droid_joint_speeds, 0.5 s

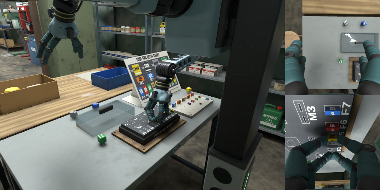R joints 35 31 -95 115 -144 61 89, 220 30 78, -4 38 -93, -100 -2 4, 15, tips 18 -15 129, 19 16 130, -19 6 128, -19 -7 128. L joints 113 86 -110 136 -108 74 -37, 436 295 367, 45 0 -89, 0 -100 0, 112, tips 19 66 131, 19 -66 131, -19 -66 131, -19 66 131. Torso joints 861. Base. Camera -220 600 491, 62 -69 -38, -74 -67 0

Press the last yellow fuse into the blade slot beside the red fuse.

[0.05, 0.02, 0.05, 0.08, 0.07, 0.08, 0.00, 0.79, 0.000, -0.007, 0.000, 0.000, 0.008, 0.001, 0.000, 0.023, 0.004, 0.000, -0.021, 0.004, 0.00, 0.00, 0.00, 0.00, 0.00, 0.00, 0.00, 0.00, 0.000, 0.000, 0.000, 0.000, 0.000, 0.000, 0.000, 0.000, 0.000, 0.000, 0.000, 0.000, 0.000, 0.000, 0.000, 0.000]
